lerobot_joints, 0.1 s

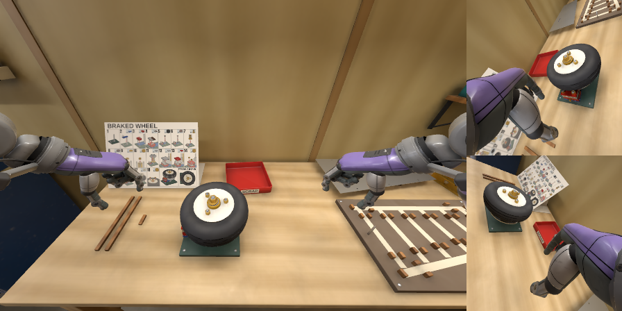R joints 50 56 2 123 83 -95 -7, 419 -263 1069, 0 0 -100, 71 71 0, 40, tips 15 9 124, 15 84 125, 6 43 74, -10 40 66. L joints 68 82 -32 123 97 -67 -7, 418 266 1069, 0 0 -100, -71 71 0, 40, tips 15 -9 124, 15 -84 126, 6 -43 74, -10 -40 66. Torso joints 454. Base. Head 0 34. Camera 165 0 1357, 83 0 -56, 0 -100 0
{"right_j1.pos": 49.9, "right_j2.pos": 56.0, "right_j3.pos": 1.9, "right_j4.pos": 122.9, "right_j5.pos": 82.6, "right_j6.pos": -95.2, "right_j7.pos": -7.2, "right_grip.pos": 41, "right_thumb_x.pos": 14.8, "right_thumb_y.pos": 9.2, "right_thumb_z.pos": 124.1, "right_index_x.pos": 15.2, "right_index_y.pos": 84.3, "right_index_z.pos": 125.2, "right_middle_x.pos": 6.5, "right_middle_y.pos": 43.3, "right_middle_z.pos": 74.4, "right_ring_x.pos": -10.0, "right_ring_y.pos": 40.0, "right_ring_z.pos": 65.6, "left_j1.pos": 68.2, "left_j2.pos": 81.8, "left_j3.pos": -32.3, "left_j4.pos": 122.7, "left_j5.pos": 96.5, "left_j6.pos": -67.3, "left_j7.pos": -7.2, "left_grip.pos": 42, "left_thumb_x.pos": 14.9, "left_thumb_y.pos": -8.8, "left_thumb_z.pos": 124.0, "left_index_x.pos": 15.1, "left_index_y.pos": -84.3, "left_index_z.pos": 125.5, "left_middle_x.pos": 6.4, "left_middle_y.pos": -43.3, "left_middle_z.pos": 74.4, "left_ring_x.pos": -9.8, "left_ring_y.pos": -40.3, "left_ring_z.pos": 65.7, "t1.pos": 453.6, "forward.pos": 0.0, "left.pos": 0.0, "turn_left.pos": 0.0, "pan.pos": 0.1, "tilt.pos": 34.4}

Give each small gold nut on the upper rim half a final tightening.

{"done": true}
